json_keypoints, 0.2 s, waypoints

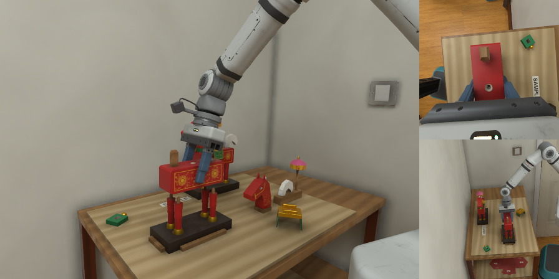R 506 314 982, -10 30 -95, 96 29 -1, 53. Camera -80 515 1177, 91 -38 -17, -38 -92 2
{"arm": {"points": [518.1, 278.2, 1096.3, 471.4, 303.2, 982.6, 541.5, 324.1, 981.9]}}

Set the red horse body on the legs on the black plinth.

{"arm": {"points": [518.2, 278.2, 1090.5, 472.6, 303.6, 976.8, 540.6, 323.8, 976.2]}}
